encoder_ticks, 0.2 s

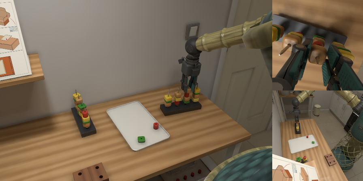R joints 129 46 23 85 -57 -60 28, 802 -511 136, 0 0 -100, -23 -97 0, 30. Torso joints 681. Base. Camera 30 260 814, 72 -42 -55, -50 -86 1
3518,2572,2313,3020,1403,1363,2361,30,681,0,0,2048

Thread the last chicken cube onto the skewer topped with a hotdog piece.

3518,2572,2314,3019,1404,1362,2360,40,681,0,0,2048
